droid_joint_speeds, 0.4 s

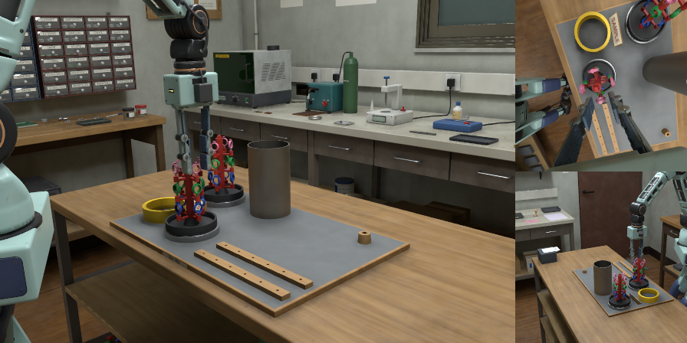R joints -19 17 18 113 -6 51 -75, 383 243 180, 0 0 -100, 90 43 0, 35. Torso joints 403. Base. Camera 215 -782 429, 27 93 -26, 96 -29 -3

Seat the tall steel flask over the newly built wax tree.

[0.02, -0.06, 0.01, -0.12, 0.03, 0.17, -0.03, 0.75, 0.000, 0.000, 0.000, 0.000]
